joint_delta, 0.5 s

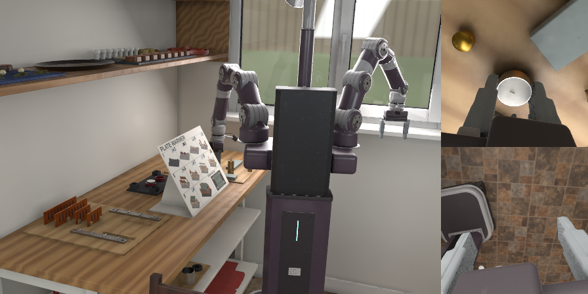R joints 47 18 6 112 0 43 -47, 304 -451 235, 0 0 -100, 0 -100 0, 94. L joints 29 35 36 89 0 19 71, 393 370 31, 0 0 -100, 99 16 0, 37. Torso joints 727. Base. Camera -1830 148 717, 96 9 -26, 10 -99 2

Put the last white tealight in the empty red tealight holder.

R500500500500500500500500 L511471492517499521493491 B500500500
